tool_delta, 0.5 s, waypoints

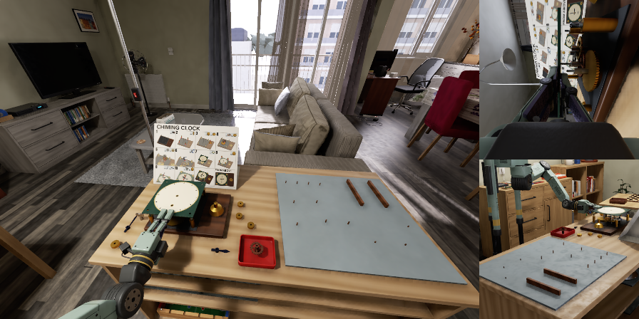R -254 509 408, 10 -1 99, 0 100 1, 4. Base. Camera 606, 0 56 83, 100 0 0

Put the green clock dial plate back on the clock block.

R500513500501500500496 B500500500
